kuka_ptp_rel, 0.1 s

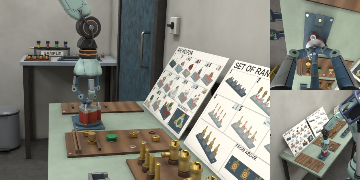R joints -4 13 126 -1 33 26, 362 28 81, 1 0 -100, 93 -36 1, 4, tips 0 -11 145, 8 4 143, -9 4 143. Torso joints 277. Base. Camera 225 -1052 364, 27 94 -22, 96 -26 4

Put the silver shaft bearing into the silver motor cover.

PTP_REL {A1 -0.01, A2 0.30, A3 0.00, A4 -0.02, A5 -0.28, A6 0.03}
GRIP(0.0)
SET_thumb({thumb_x 0.0, thumb_y 1.9, thumb_z -0.9})
SET_index({index_x -1.8, index_y -1.1, index_z -1.6})
SET_middle({middle_x 1.8, middle_y -1.1, middle_z -1.6})
